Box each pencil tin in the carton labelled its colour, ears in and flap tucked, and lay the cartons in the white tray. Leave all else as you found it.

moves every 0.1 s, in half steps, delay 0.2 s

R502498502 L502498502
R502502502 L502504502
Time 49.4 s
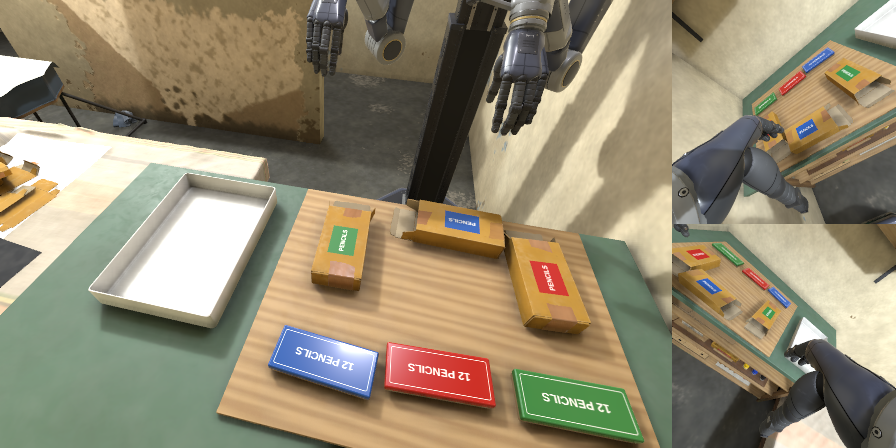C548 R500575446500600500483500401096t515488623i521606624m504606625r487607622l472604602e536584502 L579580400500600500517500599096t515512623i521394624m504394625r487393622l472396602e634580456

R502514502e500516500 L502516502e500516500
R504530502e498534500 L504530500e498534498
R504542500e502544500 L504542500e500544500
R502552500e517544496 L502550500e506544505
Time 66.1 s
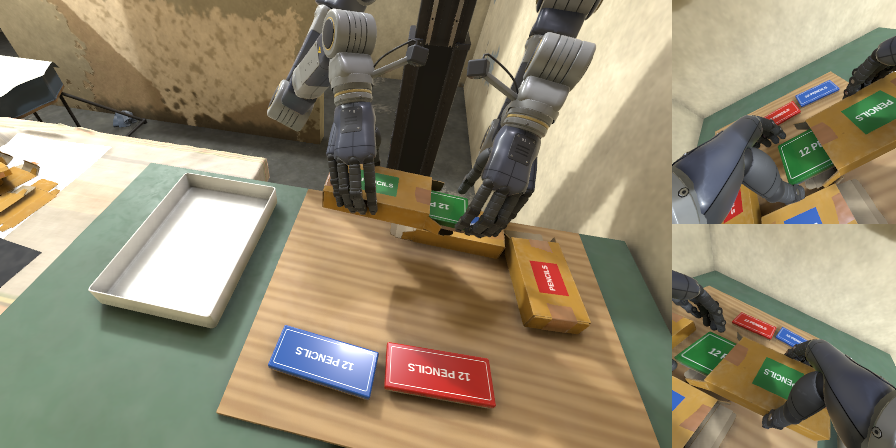C548 R518593357528596494480500402086t514496625i521598626m504598626r488597622l472603603e475597433 L557595348473596508523498597077t515499624i521408625m504407626r488407621l472406607e599605412

L514504538t499495500i500505500m500505500r500504500l500504501
L484500538502500504500t500497500i500502500m500501500r500504500
Rr500499500 L460498530t500490500i500505500m500502500
L445498520502500502500t500499500i500501500
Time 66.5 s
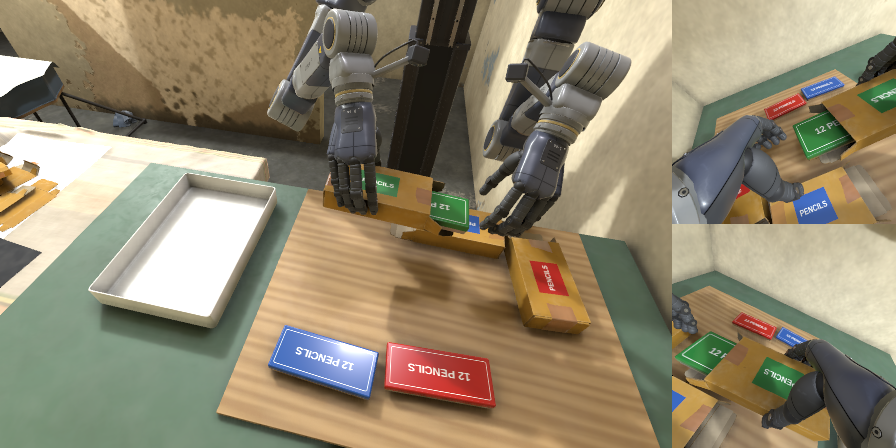C548 R518593357528596494480500402086t515496625i521598626m504598626r487597622l472603603e475597433 L566597352466593511522496597069t515495624i521411625m504411626r488411621l472409609e604608418

L440496518t500493500i500505500m500504500
L442496518500500502500t500503500i501500500m500502500
L448496516i500499500
L458496512500500502500t500498500i500504500m500504500r500504500l500504500
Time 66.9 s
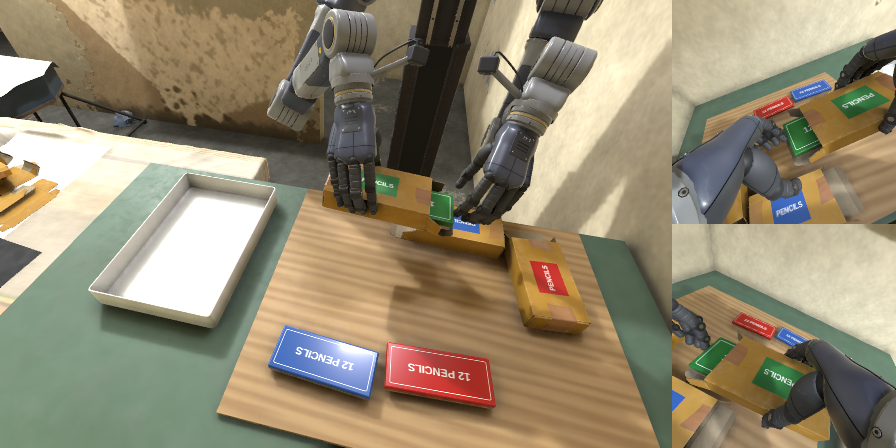C548 R518593357528596495480500402086t515496625i521598626m504598626r487597622l472603603e475597433 L554596357465593512522496597058t515488625i521416625m504414626r488414621l472412609e601608420

L482494496500500504500m500505500r500505500l500505500
L502494482501500506500m500505500r500505500
L505496470501500506500t500496500i500505500m500505500r500505500l500504500
L496498467501500506500t500496500i500505500m500505500r500505500l500505500
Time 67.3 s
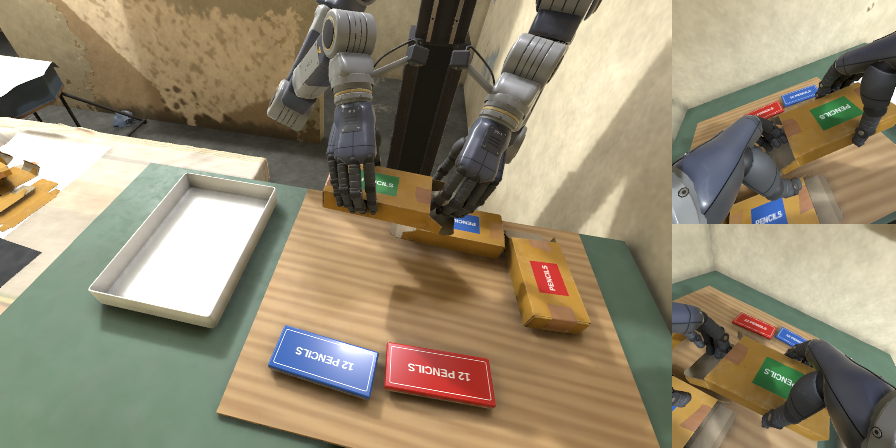C548 R518593357528596494480500402086t515496625i521598626m504598626r487597622l472603603e475597433 L547596358463592512522496597055t515488625i521419625m504418626r488417621l472416609e600608419

L487500472r500504500
Rt499517502m501497500r501498500 L486500480t500499500i500501500m500501500
L504498484t500494499i500503499m500502499
L528500483t500489498i500506499m500504499
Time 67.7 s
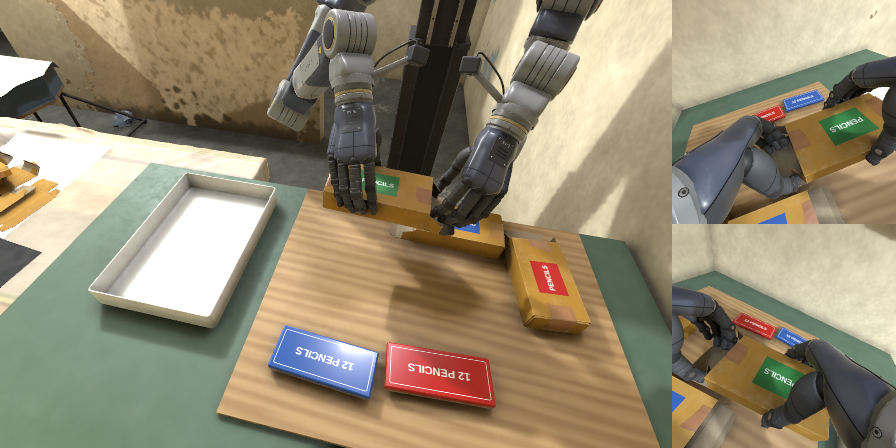C548 R518593357528596494480500402086t516497625i521598626m504598626r487597622l472603603e475597433 L545595351460591513522496597045t515484625i521424625m504423626r488423621l472422609e598606415

L537502476t500487498i500507499m500505499
L530502469500500502500t500503501i500498501m500499501
L512500461i500495501m500498501
L494500459e484486478
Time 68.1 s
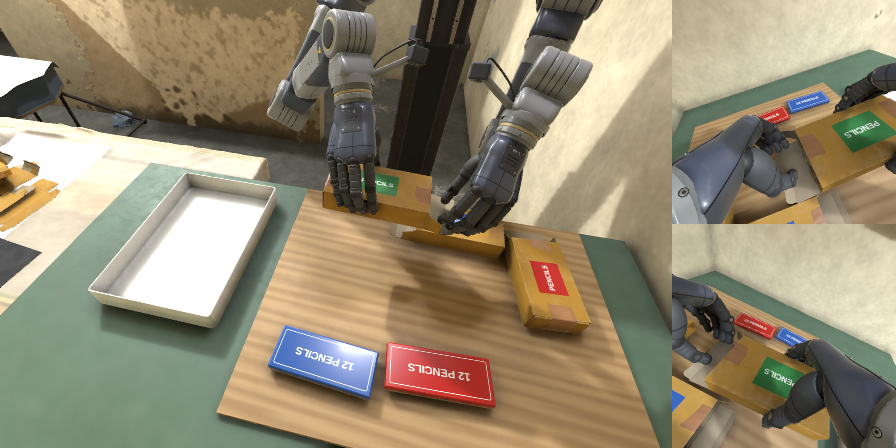C548 R518593357528596494480500402087t515497625i521598626m504598626r488598622l472603603e475597433 L549596347460591513522496597031t515474623i521430625m504427625r488424621l472422609e599606414

L479500476m500499500
L470498501
Rt501516501m500496500 L481496522
L496496536
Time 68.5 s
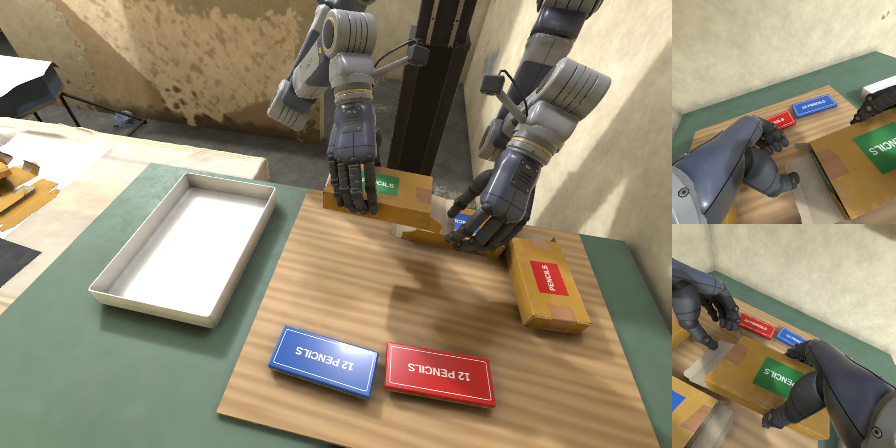C548 R518593357528596494480500402087t515497625i521598626m504598626r488598622l472603603e475597433 L548596339459590513522496597041t515481625i521425626m504425626r488424621l472422609e597603410

L504498541
L504498541
L498498534
L493498527
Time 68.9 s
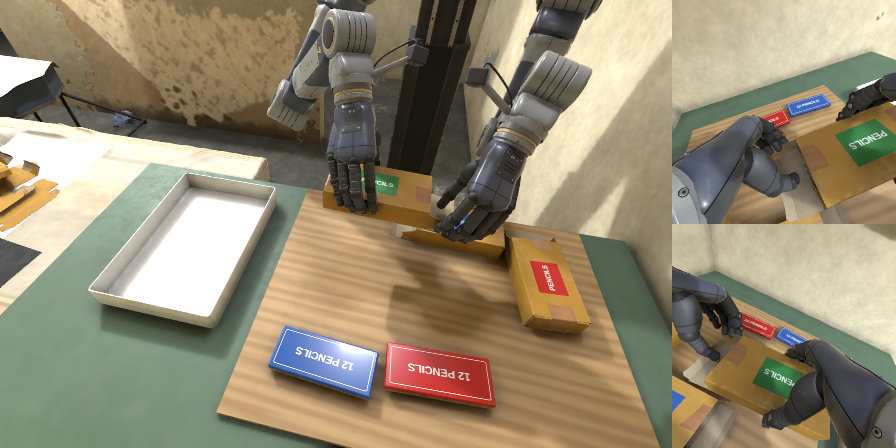C548 R518593357528596494480500402086t515497625i521598626m504598625r488598622l472603603e475597433 L546596345459590512522497598042t515482625i521425626m504425626r488424621l472422609e597605413

L494498517
L501498506
L520498502498500496500
Rt502516502i499490501r500497501 L540498502497500490500
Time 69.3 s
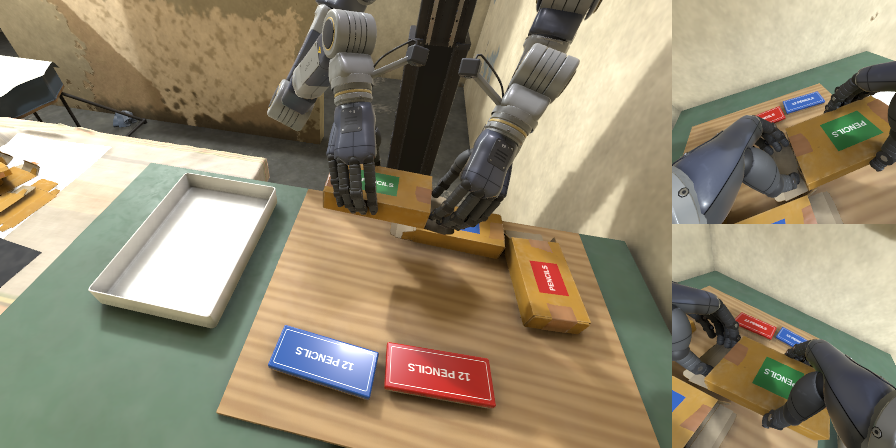C548 R518593357528596494480500402086t515497625i521598626m504598625r488598622l472603603e475597433 L545595351459590513522496598042t515482625i521424626m504425626r488424621l472422609e598606416

L554496504498500486500
L560498505498502484500
Ri499490502r500499500 L548514505496502479500
L530530505494500477500
